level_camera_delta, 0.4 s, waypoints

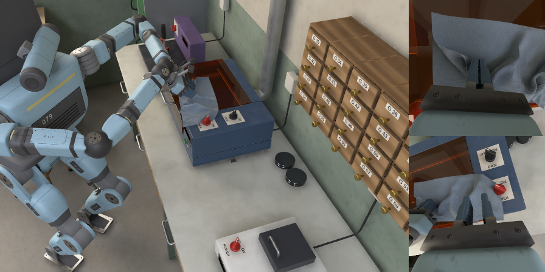R -49 1023 1349, 72 68 16, 21 0 -98, 20. L -56 1131 1542, 67 74 7, 10 1 -99, 2. Camera 2205, 1 69 72, 100 -1 0

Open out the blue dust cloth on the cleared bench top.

R472558528500509496508 L501505501500500501499
